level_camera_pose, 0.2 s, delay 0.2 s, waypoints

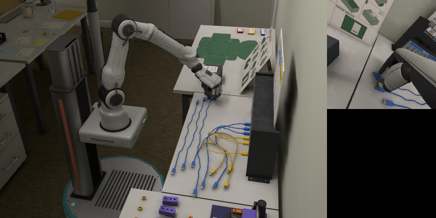R 241 1124 1816, 4 100 4, 92 -2 -39, 4, tips 22 48 176, 23 84 177, 8 62 104, -14 57 92, -30 55 84. Base. Camera 1144, -2 55 83, 100 3 0
R560781704504600504592498461004t500500500i500500500m500500500r500500500l500500500 B500500500

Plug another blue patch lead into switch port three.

R560781704504600504592498461001t500503501i500498501m501500502r500500501l500500501
